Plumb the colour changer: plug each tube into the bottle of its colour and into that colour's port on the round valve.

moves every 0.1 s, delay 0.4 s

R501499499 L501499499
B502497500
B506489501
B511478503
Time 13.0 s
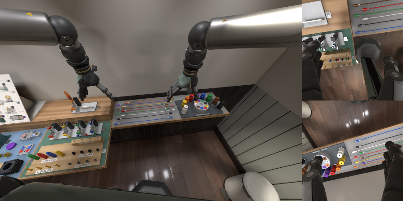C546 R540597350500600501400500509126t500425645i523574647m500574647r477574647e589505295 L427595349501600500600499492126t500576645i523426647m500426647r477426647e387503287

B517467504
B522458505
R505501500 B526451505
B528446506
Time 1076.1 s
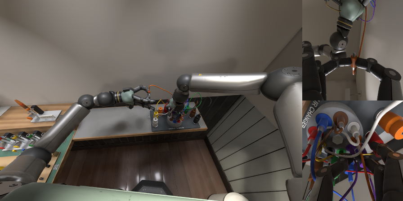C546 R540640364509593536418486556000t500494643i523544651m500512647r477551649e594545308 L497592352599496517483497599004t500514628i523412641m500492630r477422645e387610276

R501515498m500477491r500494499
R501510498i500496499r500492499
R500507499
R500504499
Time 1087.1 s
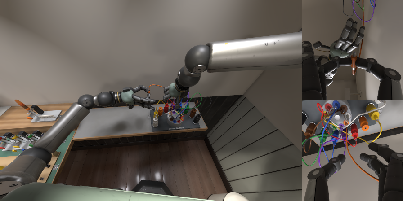C546 R530600355497588547400494504030t500476645i523541647m500523647r477541646e597515297 L497592351599496517483497599004t500514628i523412641m500492630r477422645e387610276

R490483497502473501500e514504491
R490483498502473501500e510503493
R490483498501473501500
R490482498502472501500
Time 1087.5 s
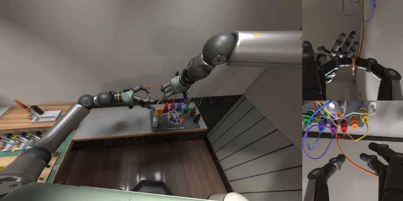C546 R525591354477587544407494464030t500476645i523541647m500523647r477541646e606516291 L497592351599496517483497599004t500514628i523412641m500492630r477422645e386610276

R490482498502472502500
R490483498502473501500
R490483498502473501500
R490483498502473501500e487491506
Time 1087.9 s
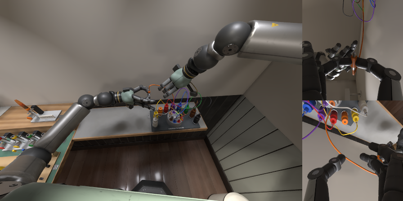C546 R520584354460586533429494430030t500476645i523541647m500523647r477541646e611516288 L497592352599496517483497599004t500514628i523412641m500492630r477422645e386610276

R488484498502473501500
R484488498502475501500
R479495498501479501500
R476508499501487500500
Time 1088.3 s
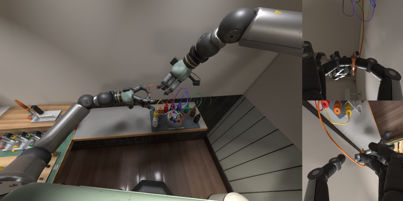C546 R516577353448584516463496407030t500476645i523541647m500523647r477541646e610516288 L497592351599496517483497599004t500514628i523412641m500492630r477422645e386610276

R476518499
R483519498
R491515498
R498508499
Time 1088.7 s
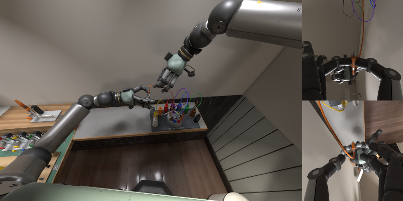C546 R508573352445583500497498400030t500476645i523541647m500523647r477541646e602512292 L497592351599496517483497599004t500514628i523412641m500492630r477422645e386610276

hold
hold
R500499498
hold
